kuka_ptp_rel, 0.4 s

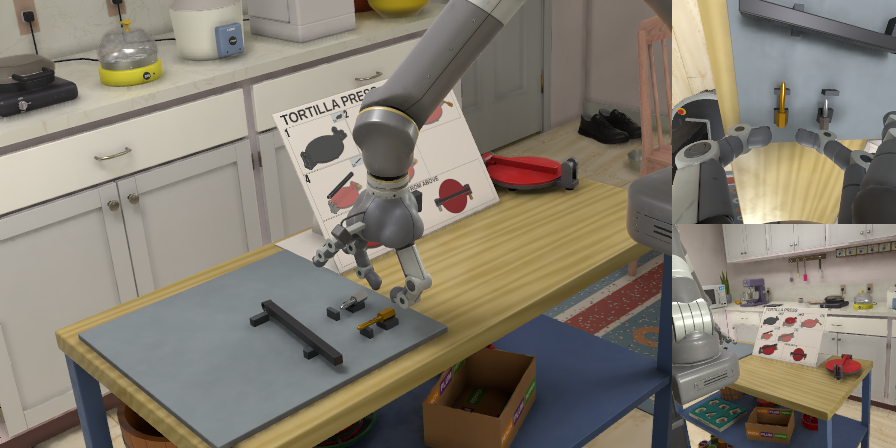R joints -79 36 -23 108 3 41 32, 356 451 69, 12 0 -99, 99 11 12, 28, tips 0 -27 158, 30 124 157, 0 24 160, -30 125 157. Torso joints 744. Camera -687 1150 734, 79 -47 -40, -54 -84 -8

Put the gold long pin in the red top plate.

PTP_REL {A1 0.18, A2 0.48, A3 0.23, A4 -0.23, A5 0.20, A6 -0.28, A7 0.06}
